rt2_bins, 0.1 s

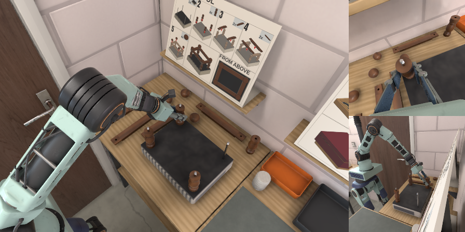R 656 95 135, 65 -9 -75, -13 -99 0, 36. Base. Camera 215 -357 924, 42 46 -79, 73 -68 -1

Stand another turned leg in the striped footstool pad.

0 128 128 128 128 128 128 255 128 128 128
